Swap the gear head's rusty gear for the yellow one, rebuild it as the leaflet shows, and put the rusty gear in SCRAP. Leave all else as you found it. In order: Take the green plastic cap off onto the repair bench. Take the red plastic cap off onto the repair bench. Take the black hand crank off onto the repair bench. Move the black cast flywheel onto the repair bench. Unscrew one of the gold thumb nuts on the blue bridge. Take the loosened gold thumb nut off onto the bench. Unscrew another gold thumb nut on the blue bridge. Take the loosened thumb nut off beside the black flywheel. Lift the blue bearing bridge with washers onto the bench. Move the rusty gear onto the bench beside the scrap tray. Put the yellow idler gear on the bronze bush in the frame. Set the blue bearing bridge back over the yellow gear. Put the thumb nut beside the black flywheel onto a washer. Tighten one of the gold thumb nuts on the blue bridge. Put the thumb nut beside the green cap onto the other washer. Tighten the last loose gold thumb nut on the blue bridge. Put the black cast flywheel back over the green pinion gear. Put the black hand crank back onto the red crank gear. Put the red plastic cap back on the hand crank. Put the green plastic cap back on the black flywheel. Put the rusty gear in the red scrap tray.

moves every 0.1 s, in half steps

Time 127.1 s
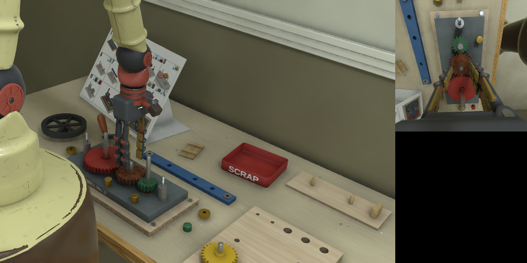C529 R472674528500600499436500423047e450510489

R499522496
R499512496
R502504498
R502500498
hold
hold
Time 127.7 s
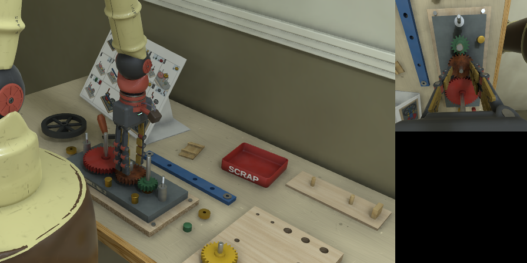C529 R472677528500600500436500423047e451513491

R499496496502500500460
R500496498500500500460
R502496498500500500460
R502498498
R499498496500500500460
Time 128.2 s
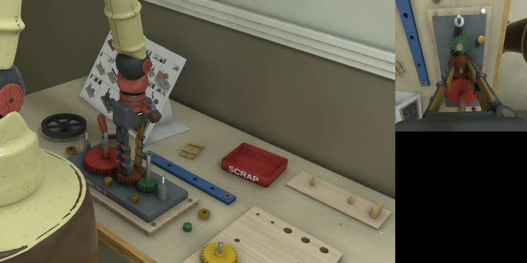C529 R472677528500600500436500423035e451513491

R499496496500500500461
R502496498
hold
hold
hold
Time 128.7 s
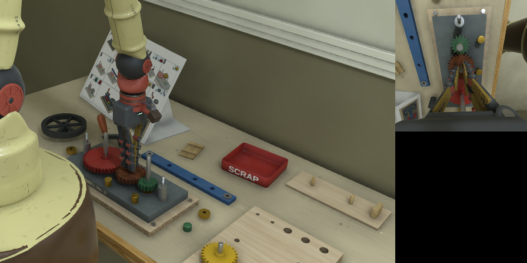C529 R472677528500600500436500423010e451513491

hold
hold
hold
hold
R500484498
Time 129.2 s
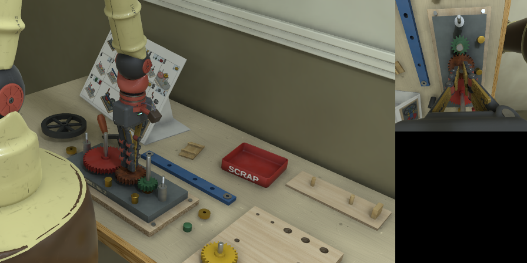C529 R472677528500600500436500423010e451513491

R500468498
R502446498
R502432498
R508410498
R518396498
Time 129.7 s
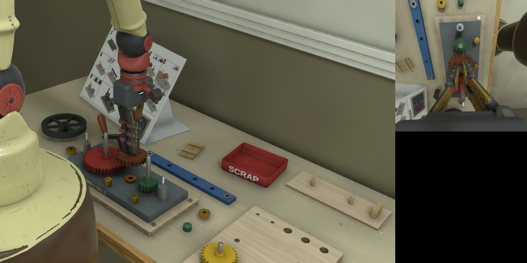C529 R473660528501600500436500423009e447504482

R538398498
R557410498
R579430497
R595454495
R605480493500500500500
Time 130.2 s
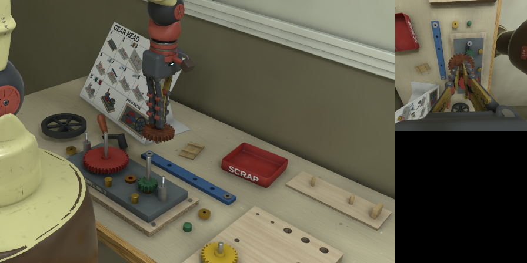C529 R492642527500600500436500423009e448496472

R607500492
R607514492
R603524491
R601532492
R599536492
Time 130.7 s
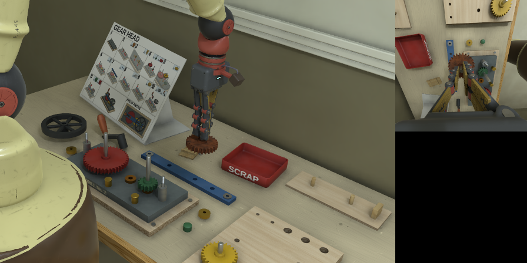C529 R520649526499600500436499423009e465504476

R599538494
R597540493
R597540493
R595540493
R595540495
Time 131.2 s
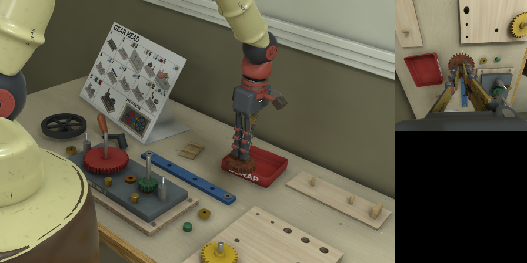C529 R547662525499600499436499423009e484519480

R595540495502500498500
R595540493
R589540494
R571540496
R549538497
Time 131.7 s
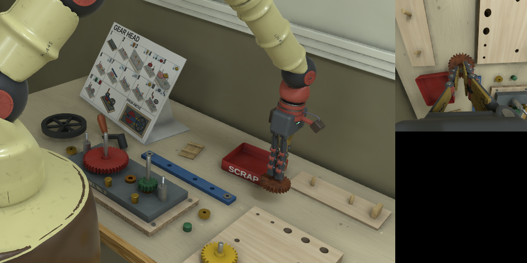C529 R570674524499600500436499423009e500536482

R524532499
R508526500499500496500
R497520503493500489500
R489516507488500484500
R482514512481500480500
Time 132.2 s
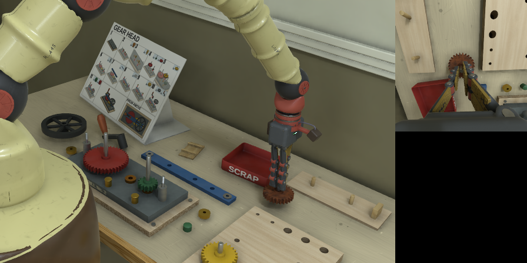C529 R571682524507600493436500423009e501543485

R481512515478500474500
R479508517477500470500
R478506513477500472500
R480506513478500474500
R484506510481500478500
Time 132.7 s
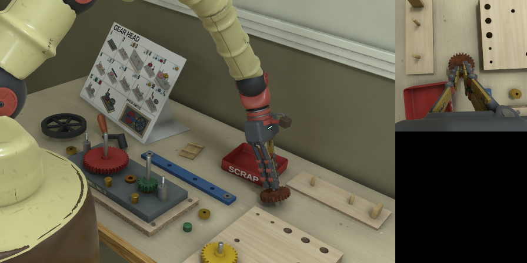C529 R567685528533591473436500424009e491546497

R486506509483500481500
R487504507486500485500
R489504505489500486500
R490502502492500490500
R492502500495500495500
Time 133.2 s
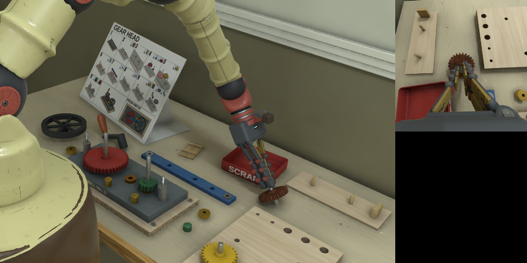C529 R565686530544582463436500424009e486552504

R494500499498500498500
hold
hold
R495502497500500500522
R495500497
hold
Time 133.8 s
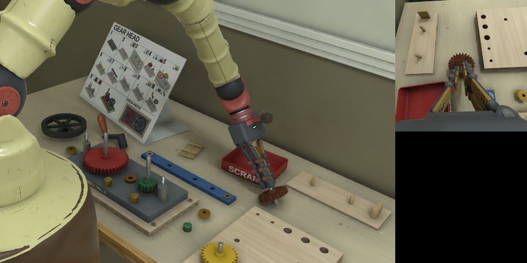C529 R565686530545581462435501424009e485552505

R496498499
hold
R498492498
R498482498
R497470497
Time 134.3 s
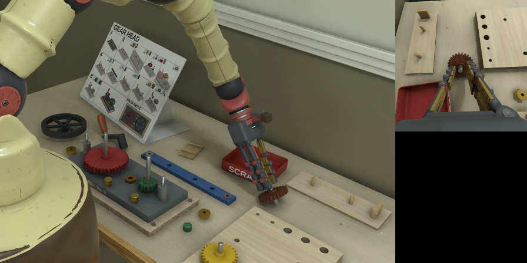C529 R564685531545581462436500424031e485552505

R493454489503500503500
R488442474506500507500
R474446446511500512500
R459460419514500517500
R452472404515500519500
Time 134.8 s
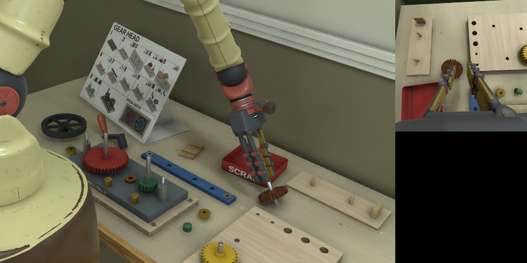C529 R559674520538587469436501423031e483534494

R451480400515500519500
R449484401515502519500
R450482403515502519500
R450482403515500519500
R449482401515500519500
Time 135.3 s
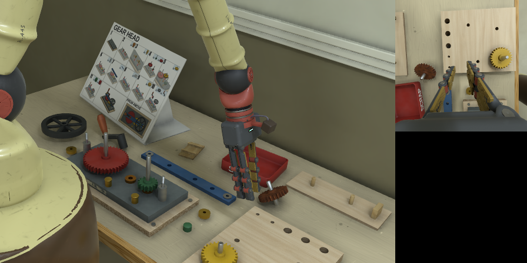C529 R545669493523596482436501423031e481517473

R449480401515502519500
R450480403515502519500
R450484407513500520500
R454488412512500518500
R461502429509500514500
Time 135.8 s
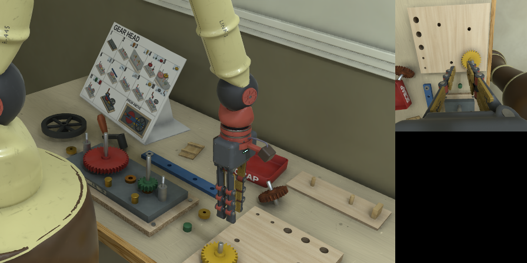C529 R533665468507600496436501423031e480506454

R472514449507500511500
R482520473504500509500
R492518490
R495508497500500502500
R496500499
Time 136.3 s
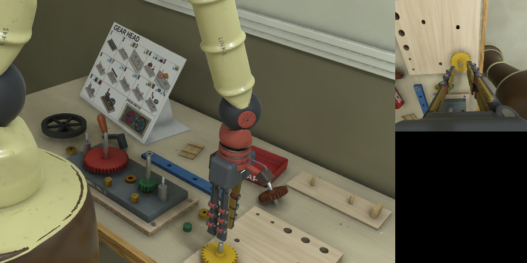C529 R529670461500600500436500423031e484508449

hold
R498496498
hold
hold
R496496501
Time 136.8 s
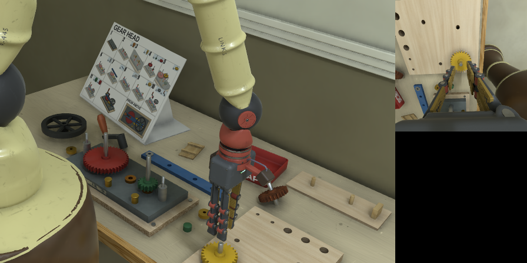C529 R529670461500600500436500423031e484508449

R495496503
hold
hold
hold
R498504498500502500500
R498512498500506500500
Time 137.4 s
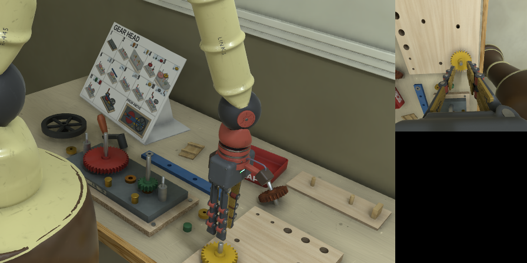C529 R529670461500600500435500424031e484508450

R496520501500510500500
R496524501500514500500
R496530501500514500500
R498534500500510498500
R496534499
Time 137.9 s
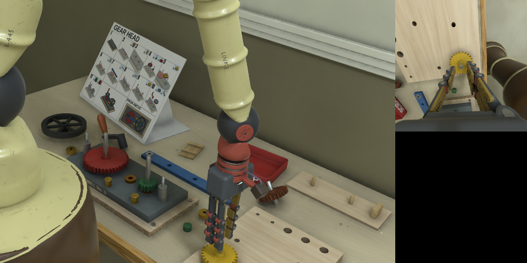C529 R529679461500600500428500431031e490514451

R498528498
R498516498
R498508498
hold
hold
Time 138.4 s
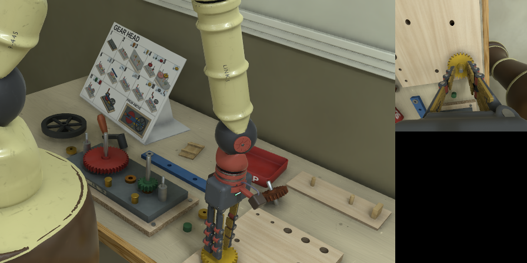C529 R529684461500600500427500431031e493517452

hold
hold
R496498501500502500468
hold
hold
R498496498
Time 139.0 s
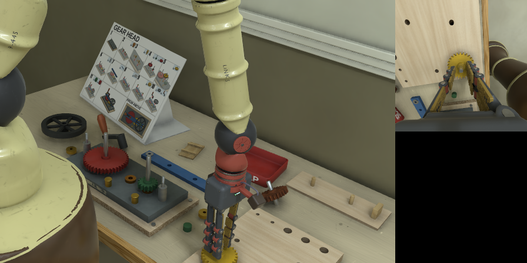C529 R529684461500600500427500432028e493518452

hold
hold
hold
hold
hold
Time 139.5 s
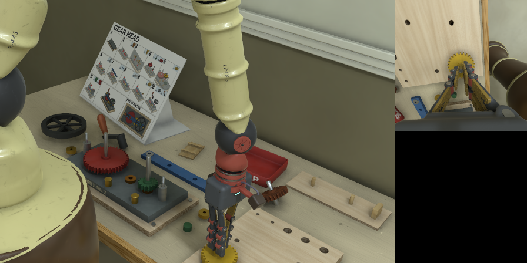C529 R529684461500600500427500432011e493517452

hold
R498494498
R498484498
R498468498
R498446500
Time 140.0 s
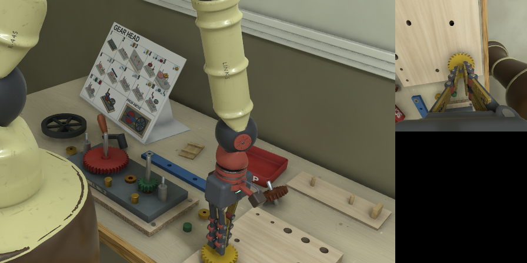C529 R529681461500600500427500432010e491516452

R495430505500498500500
R480420521500496500500
R466418538500496500500
R453422554500494500500
R448426563
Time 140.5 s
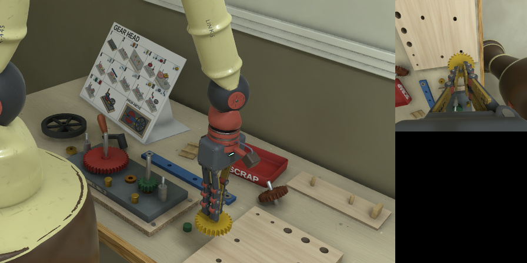C529 R522662469501600500429500430010e475501453

R445430566500494502500
R445430566502494502500
R443430566502494502500
R443430566
R443430568500496500500
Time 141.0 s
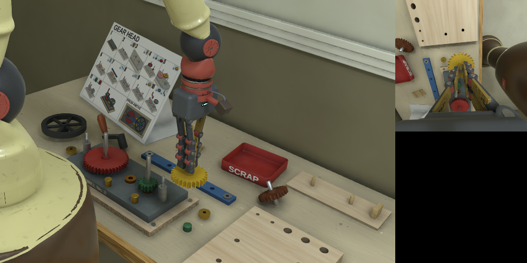C529 R508646485500600500432500426010e455491455

R443430566500494500500
R443432568502494502500
R442436570502494502500
R439444573502494502500
R435456576500494502500
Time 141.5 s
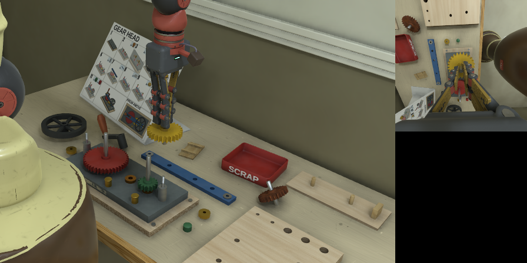C529 R491628505501600500436500423010e440485453

R435480578500494502500
R435506578502494502500
R443540566502496502500
R454568551502496502500
R469586536502494502500
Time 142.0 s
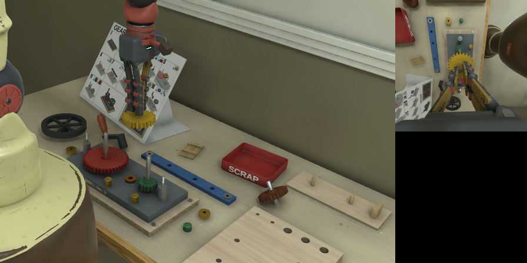C529 R475635524501600499440500420010e439488465

R479594523502494502500
R487592513502496502500
R491584506502496500500
R496572501
R498560500500496500500
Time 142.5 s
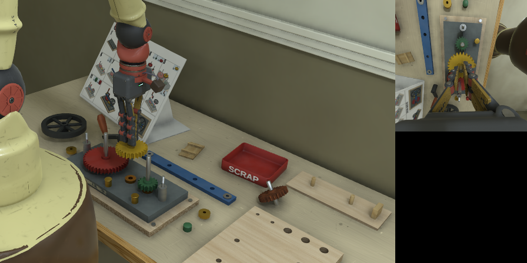C529 R472660529500600500443500418010e447500483

R500548498
R499536496
R500520498502500500500
R500510498
hold
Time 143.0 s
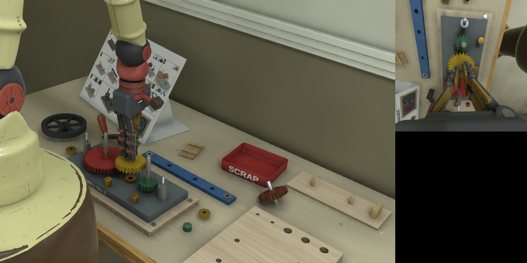C529 R471670529500600500445500417010e450506489

hold
R502494498
hold
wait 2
R501494496
R503494495
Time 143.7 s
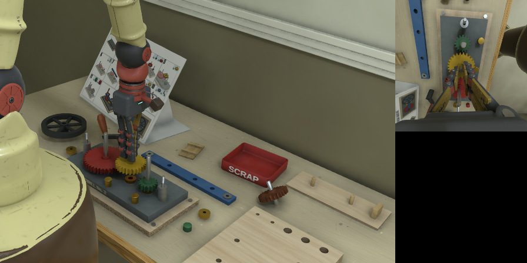C529 R471670529500600500445500417010e450507489

hold
hold
hold
hold
R498496498500504500500
R498500498500506500500
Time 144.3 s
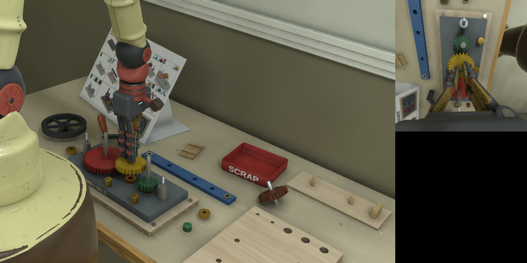C529 R471670529500600500443500418010e450507490

R500504498
R502504498
R502504498
R499504496
R499506496
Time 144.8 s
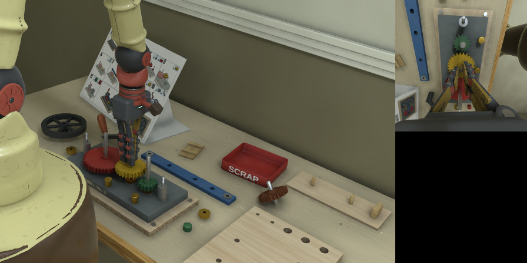C529 R471673529500600500442500418010e451509491

R500506498
R502506498
R502504498
R501504496
R499506496
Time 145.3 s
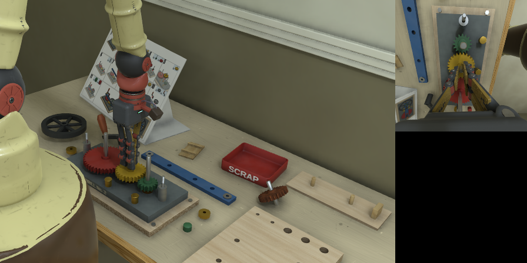C529 R471676529500600500442500418010e452511493

R499506496
hold
hold
hold
R502496498500500500540
R502496498500500500540
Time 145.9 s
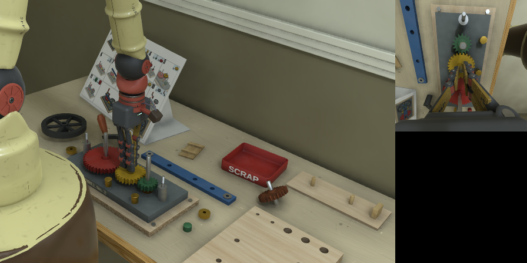C529 R471678529500600500442500418010e453512494

R500494498500500500540
R500492498500500500540
R502492498500500500540
R501490496502500500540
R499482496502500500540
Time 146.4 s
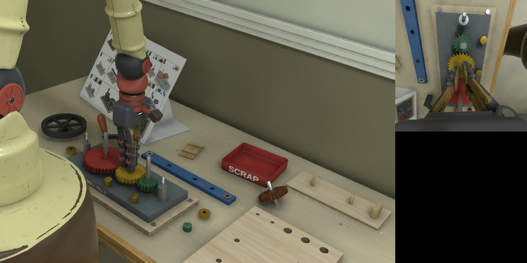C529 R471677529500600500442500418010e452512494

R499472496500500500540
R502448500500500500540
R506426501500502500540
R523420509
R541430518498504500500
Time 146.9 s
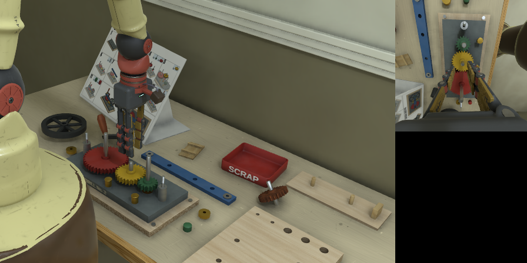C529 R473663530501600501442501419038e449502485

R562462531
R577494542498504500500
R584520545500504500500
R583534543500504500500
R578542538
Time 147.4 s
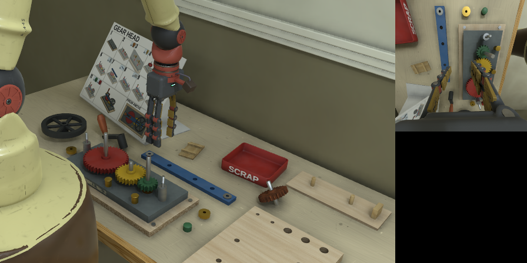C529 R493662541500600499439499421054e459509491

R574544537502504498500
R564550531
R552554523502504498500
R534554515
R518546508
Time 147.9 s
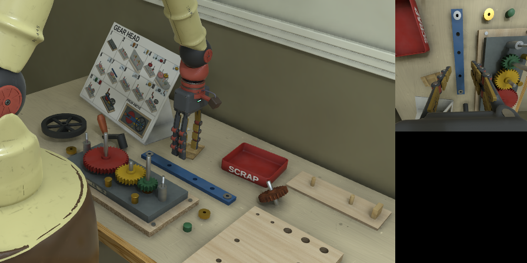C529 R509677550500600499436499423054e471524500

R507532503
R500518498
hold
R500498498502502500500
hold
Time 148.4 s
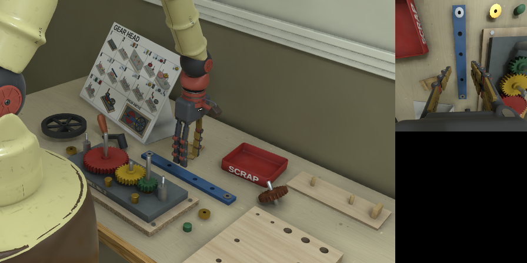C529 R510682550500600500436500423054e473527502

R500498498
hold
hold
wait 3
R498506498
R498518498
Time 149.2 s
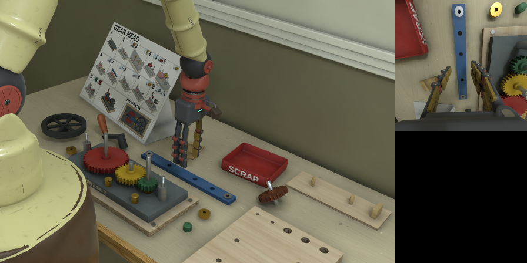C529 R510683550500600500436500423054e473528502

R497536497
R499546496
R499544496
R500534498
R500522498
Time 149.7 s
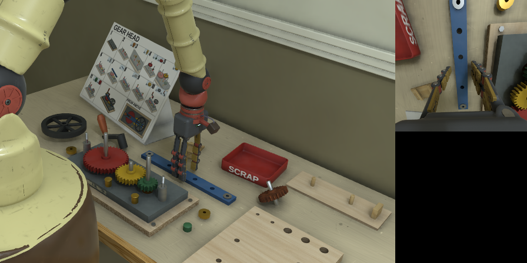C529 R510694550500600500436500423054e475536506

R499512496
R500502498
hold
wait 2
R500498498500498500470
hold
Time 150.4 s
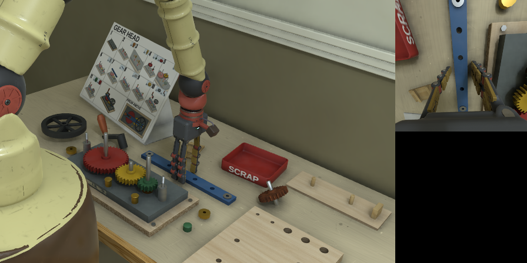C529 R510696550500600500436500423054e476538507

R500496498500500500500
hold
hold
hold
hold
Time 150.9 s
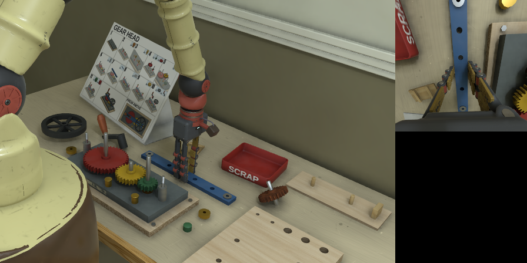C529 R510696550500600500436500423035e476538507

hold
hold
hold
R499492496
R499484496
